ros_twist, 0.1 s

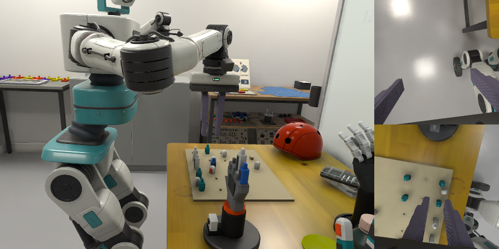R 384 -250 192, 0 -1 -100, -100 -4 0, 28. L 220 380 275, 0 0 -100, 0 -100 0, 128. Base. Camera 265 -973 432, 7 95 -29, 100 -5 5

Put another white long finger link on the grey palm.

right_twist: {linear: {x: -0.038, y: 0.254, z: -0.141}, angular: {x: 0.00, y: 0.00, z: 0.00}}
right_gripper: {position: 0.028}
left_twist: {linear: {x: 0.000, y: 0.000, z: 0.000}, angular: {x: 0.00, y: 0.00, z: 0.00}}
left_gripper: {position: 0.128}
cmd_vel: {linear: {x: 0.000, y: 0.000}, angular: {z: 0.00}}
